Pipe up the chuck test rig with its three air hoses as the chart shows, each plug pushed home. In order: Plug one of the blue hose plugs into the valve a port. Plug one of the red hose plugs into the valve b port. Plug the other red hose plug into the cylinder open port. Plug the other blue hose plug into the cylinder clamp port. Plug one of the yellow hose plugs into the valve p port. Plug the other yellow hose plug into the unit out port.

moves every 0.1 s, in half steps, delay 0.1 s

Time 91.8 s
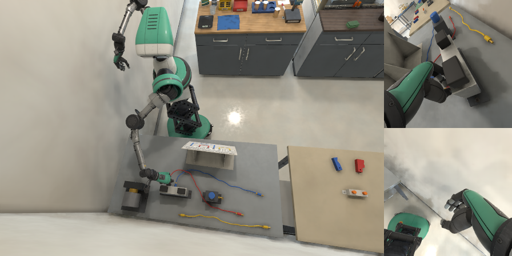C564 R348734487527596493404527492029t515525624i521569626m504569625r488570622l472572609e384671572 L417821293497599489400498505004t511464623i527448623m503443624r490457556l478458551e377745378

Lt503491498i499503499m500504498
L497512488500502500500t501506502i503499501m496499500
Lt501507502i503497501m497498500
Lt501507501i503496500m499497500
Lt500507501i503495500m499496500
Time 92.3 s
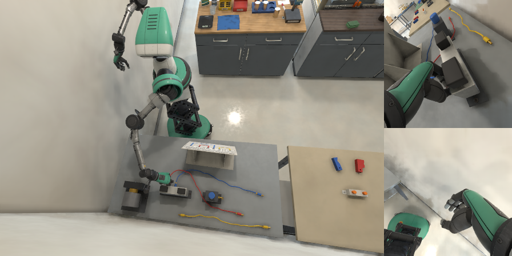C564 R348734486527596493404527492029t515525624i521569626m504569625r488570622l472572609e384671572 L416820293497599489400498506001t511462622i524449623m503442624r490457556l478458551e377744378

Lt501511501i504488501m499493500r500501501l500501501
Lt503513502i503481503m501491501r500500503
Lt504509501i501478503m502493501r500502506l501502505
Lt503503501i501477504m503497501r500501504l500501504
Li500481503r500503504l501502504
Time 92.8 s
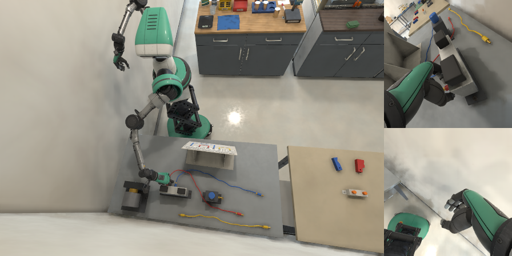C564 R348734486528596493404527492029t515525624i521569626m504569625r488570622l472572609e384671572 L415821292497599488400498506027t514476624i524437623m504432625r490458560l478460554e376745379

Lt501498500i500486502r500502504l501502503
Lm501500500l501501503
L504500496i500494501
L504502498500504502500i502498501r500499501
L502502500502504504500i501500501r500499501l500499501
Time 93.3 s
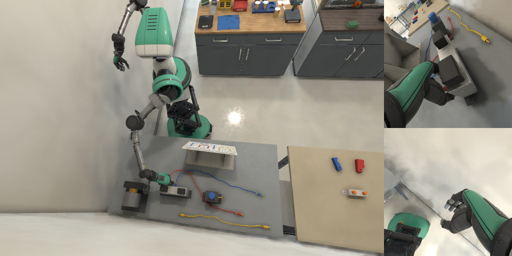C564 R348734485527596493404527492029t515525624i521569626m504569625r488570622l472572609e384671572 L415822292497599489400498507032t515474624i522423626m506432625r490461565l479462558e377745378

L502504504502504504500i501503500
L501504506502504504500i501505500
L499504506502504504500i501506499
L501502506500502504500i501506499
L501502506500502504500i501505499
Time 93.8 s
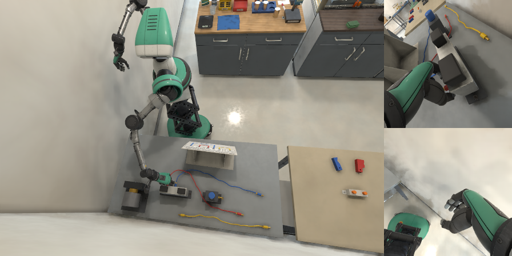C564 R348734485527596493404527492029t515525624i521569626m504569625r488570622l472572609e384671572 L416823293493599491401494510029t515474624i523428626m506432625r491460566l479461559e376744378

hold
L500500502i500502500
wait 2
Lt500499500i500502500m500502500
Lt500497500i500505500m500505500
hold
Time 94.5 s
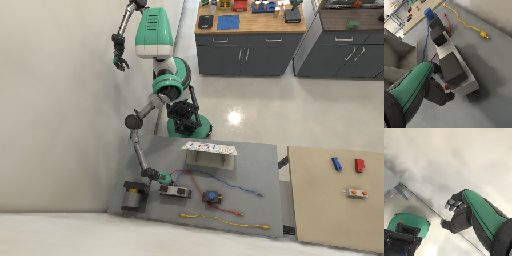C564 R348734485527596493404527492029t515525624i521569626m504569625r488570622l472572609e384671572 L415823294492599491401493510026t515474624i524433625m506433625r491460566l479461559e376743379

Lt500497500i500505500m500505500
Lt500497500i500505500m500505500
Lt500497500i500505500m500505500
Lt500497501i500501500m500499500
Lt500497501i500499500
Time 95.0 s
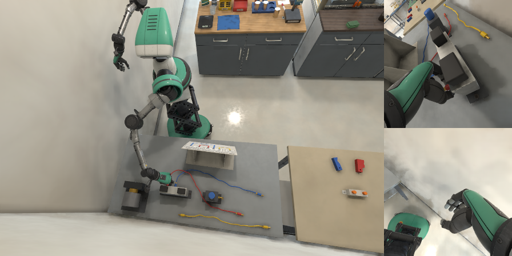C564 R348734485527596493404527492029t515525624i521569626m504569625r488570622l472572609e384671572 L416823294492599491401493510015t515470624i524440626m506439626r491460566l479461559e376743379

Lt500496500
Lt500494500
Lt500494500
Lt500492498i499506499m500504499
Lt502479491i498514495m499511495r500500498l500500498
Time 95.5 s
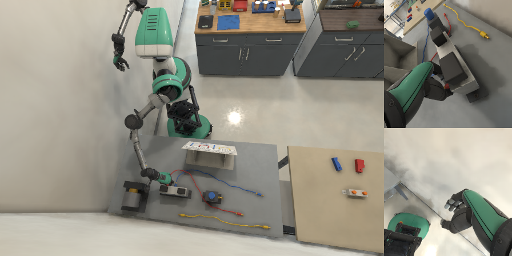C564 R348734485527596493404527492029t515525624i521569626m504569625r488570622l472572609e384671572 L415823294492599491401493510013t515465625i524438626m506437626r491460566l479461559e376743379

Lt504467483i496520492m499518492r500500497
Lt505464481i496521491m499518491l501500497
L500498498t505464481i496521491m499518491r500500497
L501498494r499500497l501499498
L501498488l500500498
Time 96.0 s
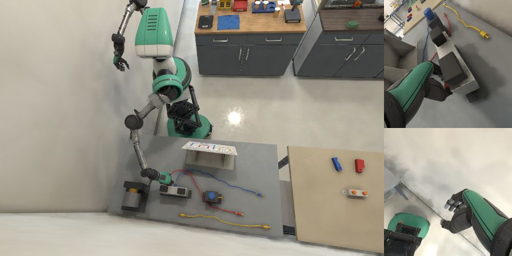C564 R348734485527596493404527492029t515525624i521569626m504569625r488570622l472572609e384671572 L415823294492599491401493510008t514463624i524440626m507439625r491460562l479461556e376743379

L498498484r500500497l500500498
L498498482
L498498480t508464481r500499497l500499498
L498498480
L497496478
